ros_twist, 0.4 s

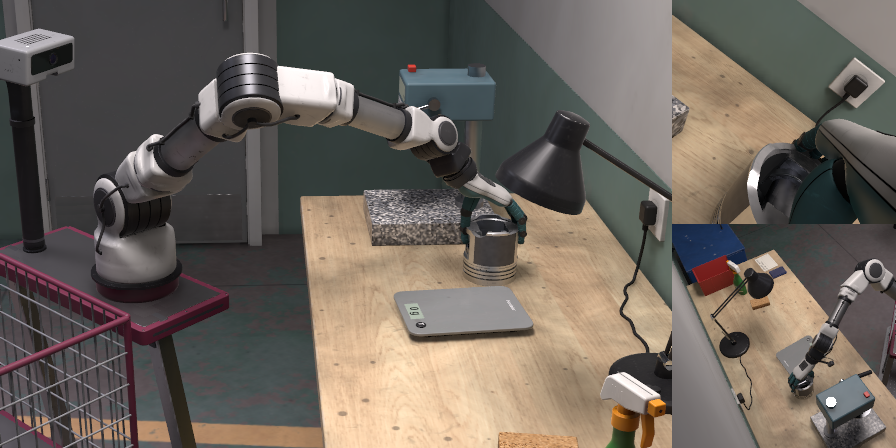R 700 -624 81, 3 -1 -100, 75 -66 3, 88, tips 15 4 125, 23 113 121, 5 100 125, -12 103 122. Camera -971 -1700 894, 70 61 -37, 66 -75 1

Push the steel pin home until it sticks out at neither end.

twist: {linear: {x: 0.003, y: -0.001, z: 0.000}, angular: {x: -0.01, y: -0.01, z: -0.67}}
gripper: {position: 0.072}
thumb: {thumb_x: 0.002, thumb_y: 0.000, thumb_z: 0.000}
index: {index_x: 0.000, index_y: 0.004, index_z: -0.001}
middle: {middle_x: 0.000, middle_y: 0.000, middle_z: 0.000}
ring: {ring_x: 0.000, ring_y: 0.000, ring_z: 0.000}
